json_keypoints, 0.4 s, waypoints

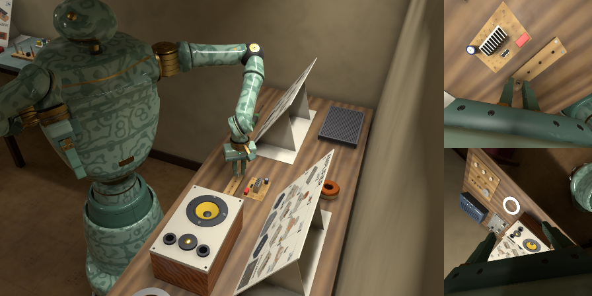R 400 -226 368, 42 2 -91, -89 19 -40, 96. L 397 317 36, 1 0 -100, -51 -86 0, 18. Base. Camera 1134 -411 963, -59 52 -62, 66 76 0
{"right": {"points": [349.7, -228.1, 476.7, 451.6, -236.8, 391.1, 347.6, -214.3, 344.0]}, "left": {"points": [395.9, 316.9, 156.0, 386.8, 300.5, 36.0, 406.3, 333.5, 36.1]}, "base": [0.0, 0.0, 0.000]}

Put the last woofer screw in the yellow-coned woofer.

{"right": {"points": [349.7, -228.3, 476.7, 451.6, -237.0, 391.1, 347.6, -214.5, 344.0]}, "left": {"points": [395.4, 317.5, 151.6, 386.4, 301.2, 31.5, 405.9, 334.1, 31.7]}, "base": [0.0, -0.1, 0.000]}
